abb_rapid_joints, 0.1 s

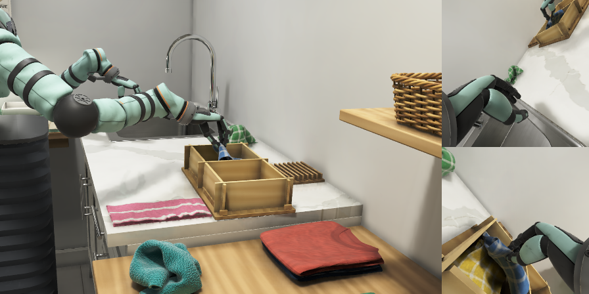R joints 40 48 -44 95 24 -69 80, 604 -266 101, 40 -15 -90, 91 -4 41, 1, tips 10 29 105, 18 41 105, 3 43 106. L joints 16 33 -14 128 58 -93 44, 439 180 123, 19 -8 -98, -90 38 -21, 25, tips 13 -20 104, 18 -58 105, 3 -58 105. Torso joints 361. Base. Camera 167 -1450 443, 33 90 -27, 94 -34 3
T_ROB_R: MoveAbsJ [40.2,48.0,-43.9,95.4,24.4,-69.3,80.1], vmax, fine, tool0;
T_ROB_R: g_MoveTo 0.7;
T_ROB_R: Set_thumb [9.8,28.9,105.2];
T_ROB_R: Set_index [18.1,41.1,105.0];
T_ROB_R: Set_middle [2.9,43.3,106.4];
T_ROB_L: MoveAbsJ [15.8,32.6,-13.9,127.5,57.6,-93.3,43.5], vmax, fine, tool0;
T_ROB_L: g_MoveTo 24.8;
T_ROB_L: Set_thumb [12.8,-20.5,104.1];
T_ROB_L: Set_index [17.7,-58.0,105.3];
T_ROB_L: Set_middle [3.2,-57.7,105.0];
Set_torso [361.1];
Set_base [0.0,0.0,0.0];

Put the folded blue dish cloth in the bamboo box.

T_ROB_R: MoveAbsJ [38.8,47.9,-43.6,97.0,24.3,-71.0,81.0], vmax, fine, tool0;
T_ROB_R: g_MoveTo 0.0;
T_ROB_R: Set_thumb [14.0,46.9,99.4];
T_ROB_R: Set_index [16.8,32.7,101.3];
T_ROB_R: Set_middle [3.7,36.1,102.7];
T_ROB_L: g_MoveTo 25.4;
T_ROB_L: Set_thumb [13.0,-20.1,104.4];
T_ROB_L: Set_index [17.7,-58.2,105.3];
T_ROB_L: Set_middle [3.3,-57.8,105.0];
Set_base [0.1,0.0,0.0];
